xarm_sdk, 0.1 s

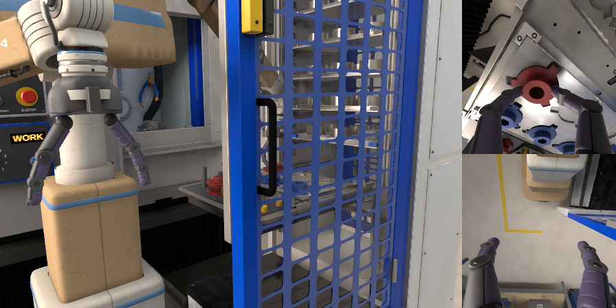R 340 -66 183, 0 0 -100, 0 100 0, 126, tips 0 -74 146, 0 74 147. L -93 691 43, 5 -13 -99, 75 66 -5, 40, tips 0 26 144, 0 -31 147. Base. Camera 833 -186 304, -80 58 -17, 59 81 -2
right.set_servo_cartesian([339.7, -65.7, 183.1, 180.0, -0.2, -180.0])
right.set_gripper_position(850)
right.move_thumb(0.0, -74.4, 146.1)
right.move_index(0.0, 73.6, 146.7)
left.set_servo_cartesian([-93.5, 690.8, 42.6, -176.9, 7.5, 132.1])
left.set_gripper_position(273)
left.move_thumb(0.0, 25.6, 143.6)
left.move_index(0.0, -31.4, 146.5)
base.move(0.0, 0.0, 0.0)

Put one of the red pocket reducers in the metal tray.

right.set_servo_cartesian([339.3, -63.4, 183.7, 180.0, -0.2, -179.9])
left.set_servo_cartesian([-93.0, 689.0, 41.5, -176.2, 7.8, 132.4])
left.set_gripper_position(175)
left.move_thumb(0.0, -3.6, 131.4)
left.move_index(0.0, 18.3, 121.5)
base.move(0.0, 0.2, 0.0)
